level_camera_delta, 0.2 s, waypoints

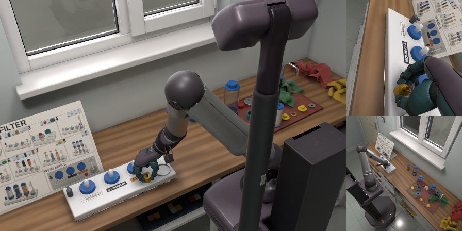R -136 1017 956, 0 100 -1, -100 0 -3, 17, tips 15 31 124, 24 62 125, 6 64 124, -10 41 63, -21 40 56. Base. Camera 1868, -2 61 79, 100 4 0

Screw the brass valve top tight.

R500498500500503500485t503521493i498488496m500489496r500500498l500500498 B500500500
